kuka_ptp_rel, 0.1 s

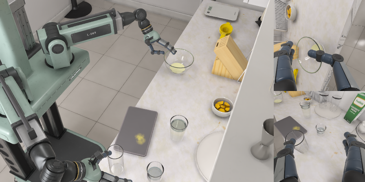R joints 29 95 86 55 -85 3, 616 -254 1086, 51 65 -57, 82 -56 9, 126, tips 0 -75 146, 12 74 147, -12 74 147. L joints 47 94 17 34 -75 -42, 494 456 1018, 60 -14 -79, -79 -19 -58, 42, tips 0 -18 124, 12 -77 145, -12 -77 145. Torso joints 671. Camera 891 -668 2018, -29 61 -73, 90 44 0

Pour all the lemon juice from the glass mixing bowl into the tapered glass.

L: PTP_REL {A1 1.85, A2 -0.55, A3 2.9, A4 0.16, A5 0.12, A6 -4.69}
L: GRIP(42.3)
